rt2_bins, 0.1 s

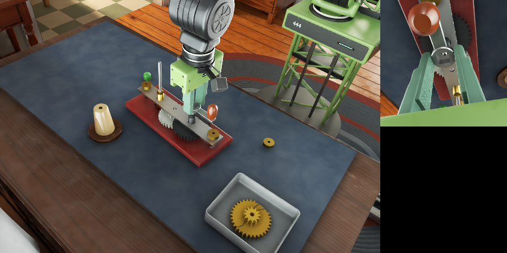R 905 64 110, 0 0 -100, 100 1 0, 28. Camera 1302 413 606, -51 -46 -73, -71 71 5

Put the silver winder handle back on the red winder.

0 128 127 128 128 128 128 255
